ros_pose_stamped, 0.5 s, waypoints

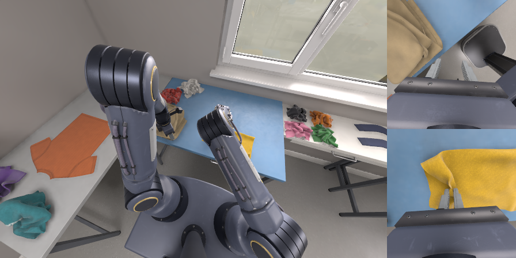R 524 26 813, 0 0 -100, 0 -100 0, 10. L 359 266 942, 6 -6 -100, -71 -70 0, 51. Base. Camera 40 24 1555, 53 18 -83, 32 -95 0
right_pose: {position: {x: 0.5235, y: 0.0256, z: 0.8132}, orientation: {x: 1.000, y: -0.001, z: 0.000, w: 0.001}}
right_gripper: {position: 0.0099}
left_pose: {position: {x: 0.3588, y: 0.2660, z: 0.9421}, orientation: {x: 0.922, y: -0.385, z: 0.040, w: 0.018}}
left_gripper: {position: 0.0512}
base: {forward: 0.0000, left: 0.0000, turn_left: 0.000}

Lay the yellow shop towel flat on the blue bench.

right_pose: {position: {x: 0.5238, y: 0.0268, z: 0.8082}, orientation: {x: 1.000, y: 0.000, z: -0.001, w: 0.001}}
right_gripper: {position: 0.0227}
left_pose: {position: {x: 0.3588, y: 0.2660, z: 0.9420}, orientation: {x: 0.922, y: -0.384, z: 0.040, w: 0.018}}
base: {forward: 0.0000, left: -0.0001, turn_left: 0.000}
